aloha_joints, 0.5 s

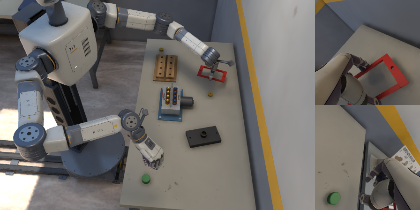R joints 91 50 -96 101 51 -72 52, 628 -273 151, 1 -26 -97, 100 3 0, 15, tips 15 26 124, 15 68 126, 7 44 74, -10 40 66, -22 39 60. L joints 71 37 -74 60 41 -103 115, 648 421 61, 0 0 -100, 10 -99 0, 79, tips 16 -1 125, 23 -95 127, 6 -94 125, -10 -40 62, -21 -39 56. Torso joints 722. Base. Camera 877 -721 1144, -28 57 -77, 89 45 0
[1.235, 0.645, -1.294, 1.050, 0.721, -1.790, 2.008, 0.82, 0.016, -0.001, 0.125, 0.023, -0.095, 0.127, 0.006, -0.094, 0.125, -0.010, -0.040, 0.062, -0.021, -0.039, 0.056, 1.583, 0.876, -1.674, 1.755, 0.890, -1.250, 0.906, 0.15, 0.015, 0.026, 0.124, 0.015, 0.068, 0.126, 0.007, 0.044, 0.074, -0.010, 0.040, 0.066, -0.022, 0.039, 0.060, 0.722, 0.000, 0.000, 0.000]

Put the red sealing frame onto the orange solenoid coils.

[1.250, 0.770, -1.322, 1.554, 0.744, -1.856, 1.937, 0.67, 0.016, -0.024, 0.125, 0.023, -0.090, 0.128, 0.006, -0.077, 0.123, -0.010, -0.041, 0.058, -0.021, -0.040, 0.052, 1.584, 0.876, -1.673, 1.757, 0.891, -1.252, 0.906, 0.15, 0.015, 0.027, 0.124, 0.015, 0.067, 0.125, 0.007, 0.044, 0.074, -0.010, 0.040, 0.066, -0.021, 0.039, 0.060, 0.721, 0.000, 0.000, 0.000]
